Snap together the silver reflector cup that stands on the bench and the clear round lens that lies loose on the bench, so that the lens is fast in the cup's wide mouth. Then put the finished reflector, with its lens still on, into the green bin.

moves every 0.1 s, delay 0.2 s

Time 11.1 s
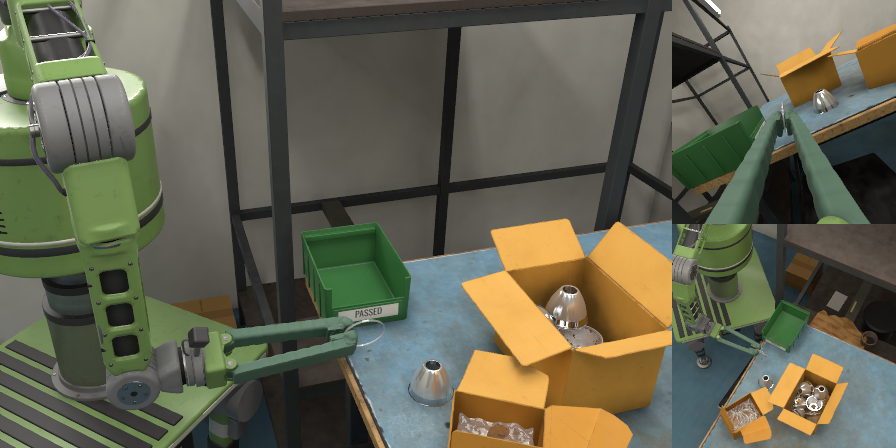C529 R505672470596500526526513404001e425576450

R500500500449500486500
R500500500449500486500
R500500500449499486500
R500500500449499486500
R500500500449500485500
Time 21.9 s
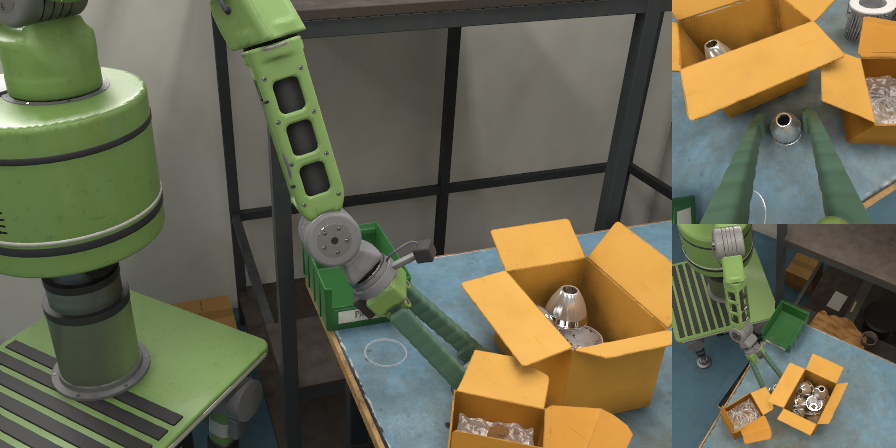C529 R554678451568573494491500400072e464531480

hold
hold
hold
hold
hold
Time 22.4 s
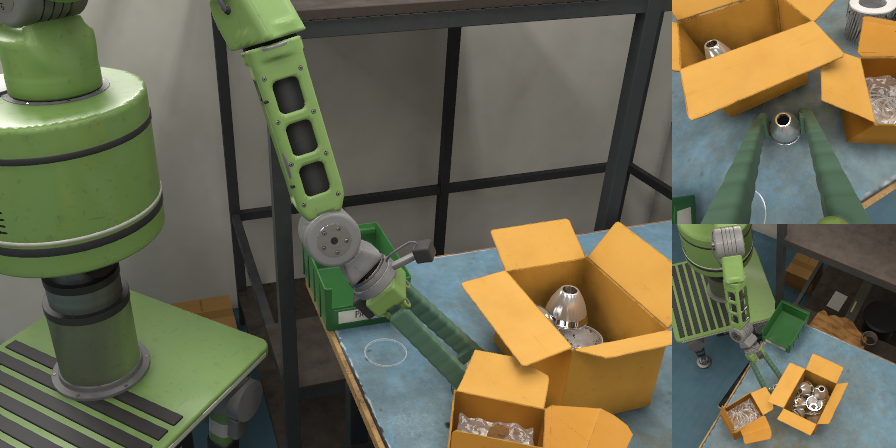C529 R554678451568573494491500400058e464531481

hold
hold
hold
hold
R492495503
R483489507500498500500
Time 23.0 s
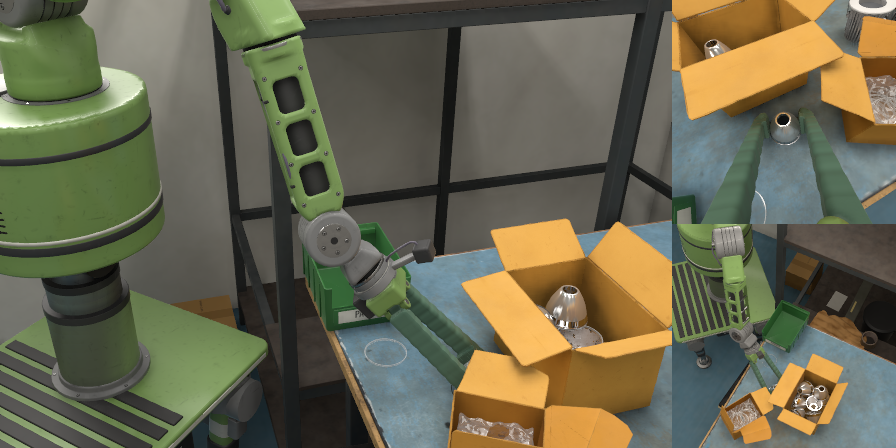C529 R554678451568573494491500400057e464531480

R475486513500495500500
R469487520500493500500
R465490526501490500500
R463492529501488500500
R466494528501488500500
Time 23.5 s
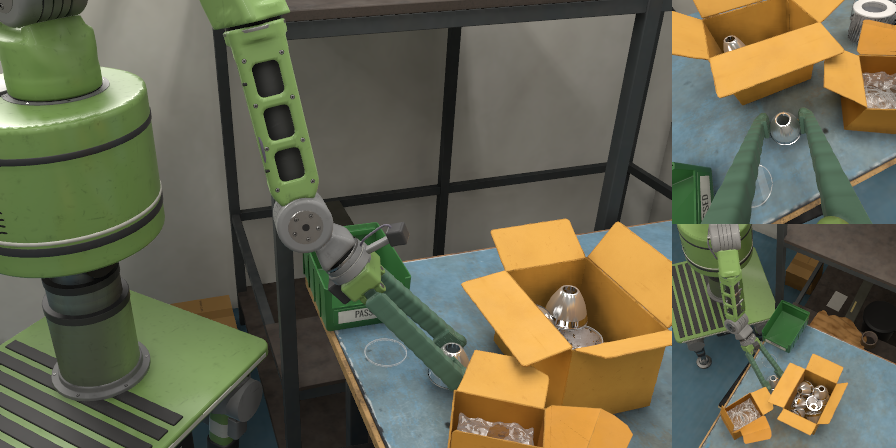C529 R541672458568573498499499400057e459520478

R471497525501489500500
R477499520501491501500
R482501516501494501500
R487503512501496500500
R490504509500497500500
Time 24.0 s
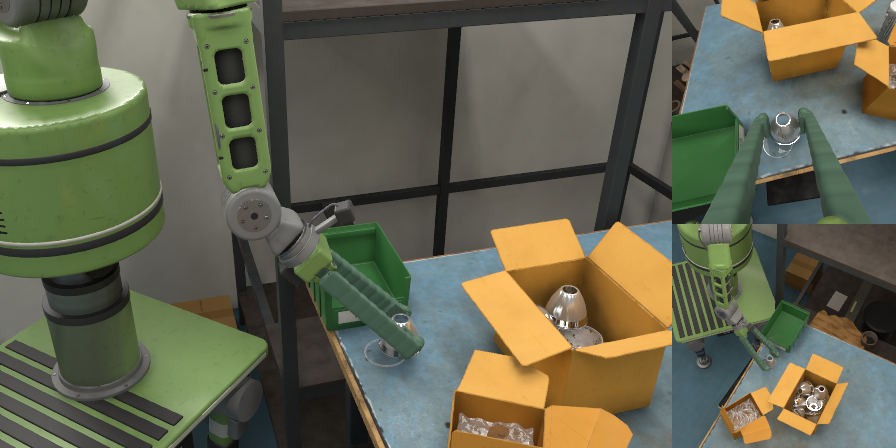C529 R525670471567573511517499401057e454515475

hold
hold
R500500500
hold
R500501500
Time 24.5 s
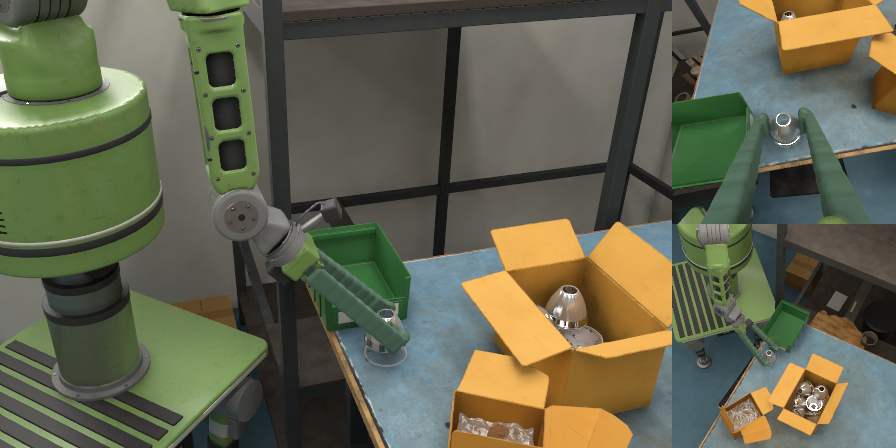C529 R522671474567573514521500402057e454516474

R500507500
R500512500
R500512500
R501510500
R500509500
R500508500
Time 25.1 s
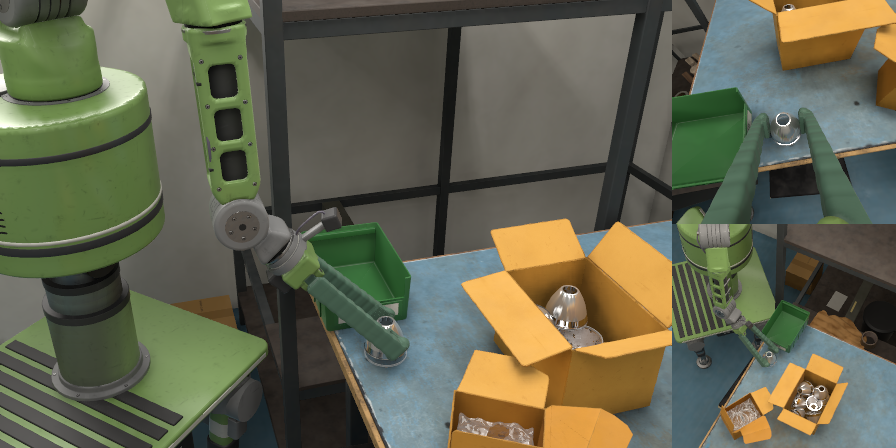C529 R522676474567573514521500402057e455521473

R500507500
R500510500
R500511500
R500512500
hold
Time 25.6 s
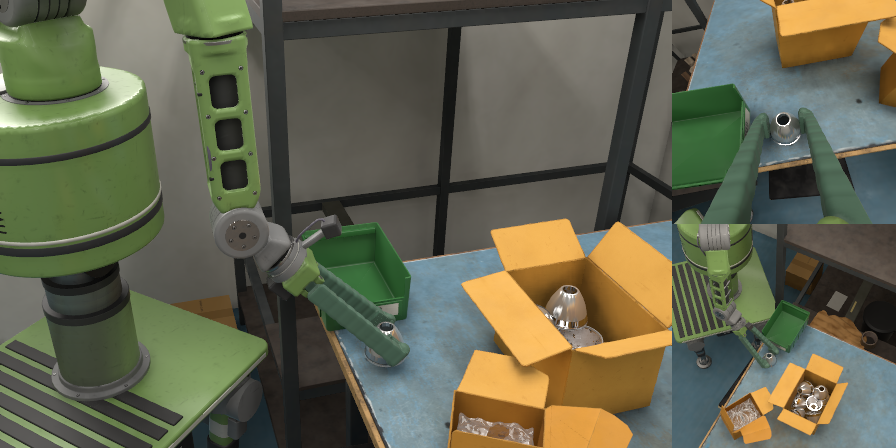C529 R522678474567573514521500402057e455522473

R500511500
R500505500
R500498500
R499487500
R500477500
R500477500
R500482500
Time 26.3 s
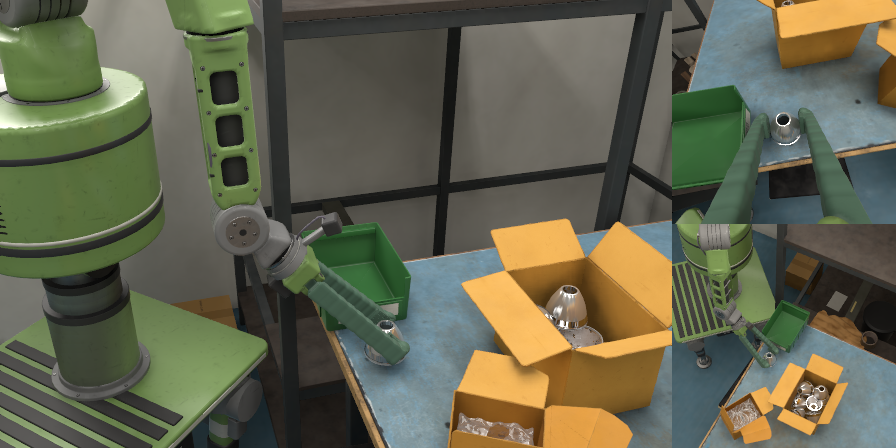C529 R522674474567573513520499402057e454517474

R500490500
hold
hold
hold
R500489501
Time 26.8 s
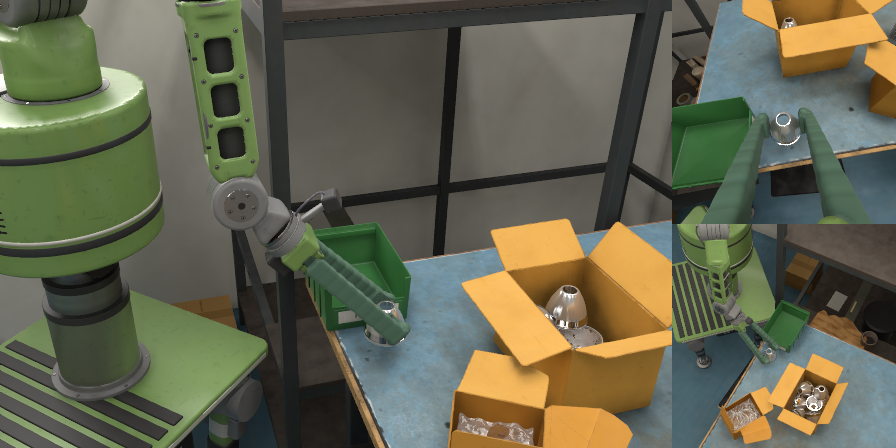C529 R522668474567573514521500402057e453512475

R500478502
R498468508
R497464515
R496469528
R494478539
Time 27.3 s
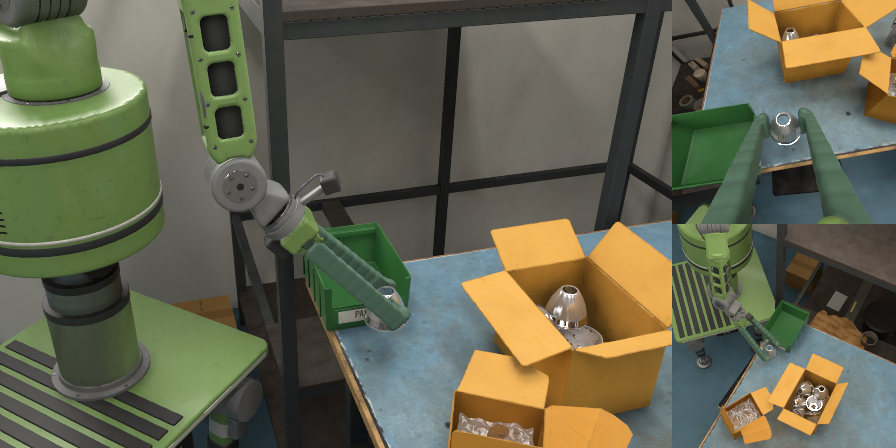C529 R521657477567573513520499402057e450500481

R492488545
R491495548
R491500549
R492502548
R493511543
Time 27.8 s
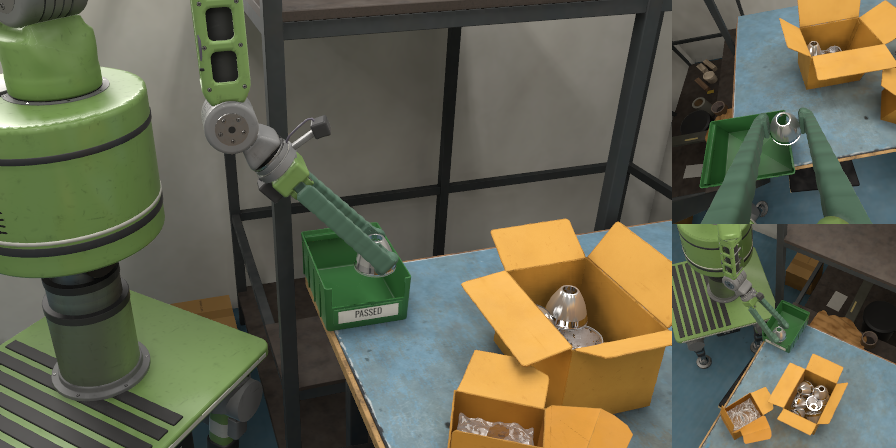C529 R517648499567573513520499402057e455491496

R494522535
R497535519
R499542505
R499539500
R499532500
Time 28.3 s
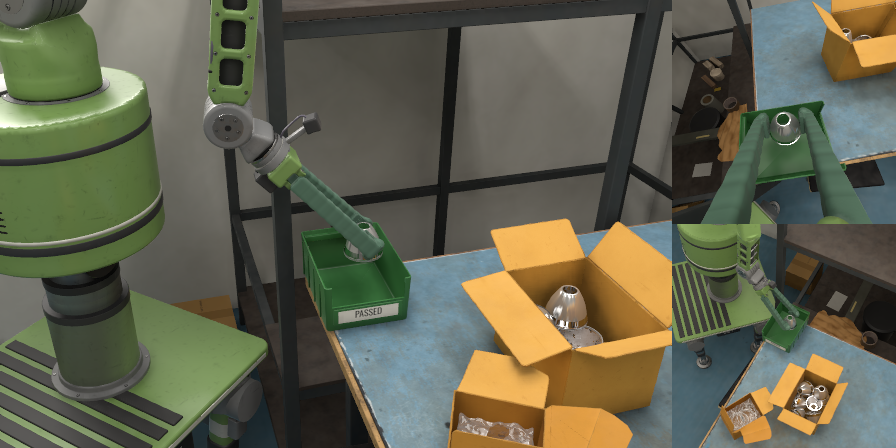C529 R514660517567573514521499402057e467506502

R500524500
R500518500
R500513500
R500509500500500500510
R500505500
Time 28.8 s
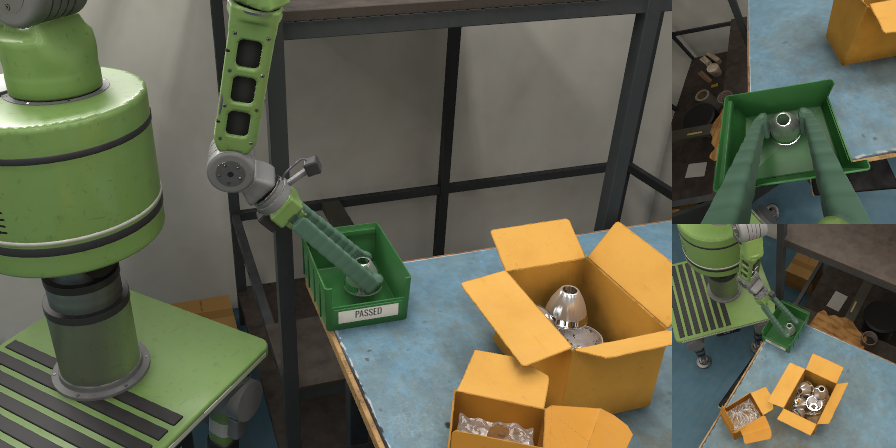C529 R514675517567573514521500402057e472519500

hold
hold
hold
R500500500
hold
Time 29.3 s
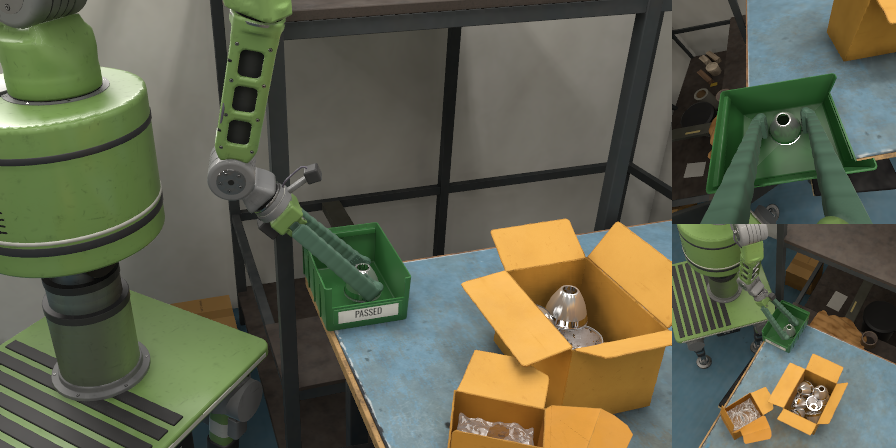C529 R514677517567573514521500402068e472521499

hold
R498491500
R496481499
R493472498
R490467498
R486463497
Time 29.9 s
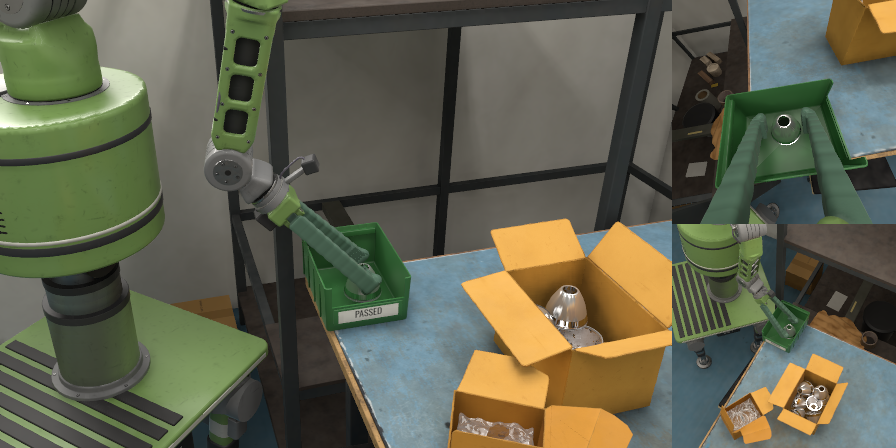C529 R512669517567573514520500402068e470513499

R484461496
R484463497
R485468497
R488476497
R491482498
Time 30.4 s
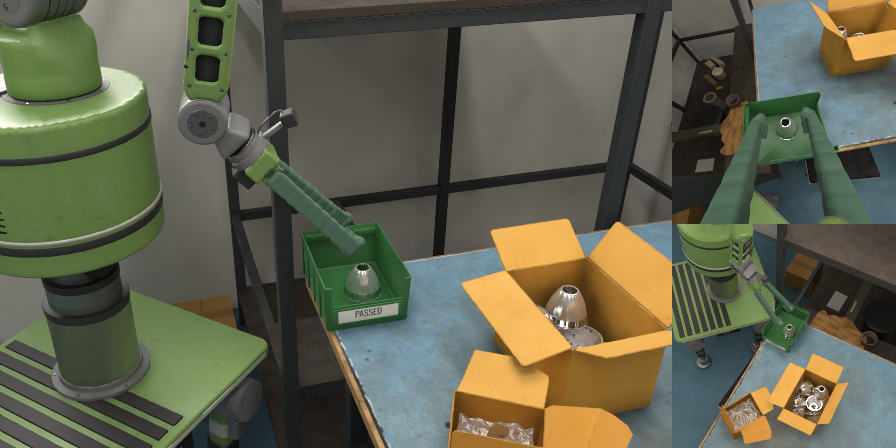C529 R503648515567573513520499402068e458492499

R496490499
hold
hold
hold
hold
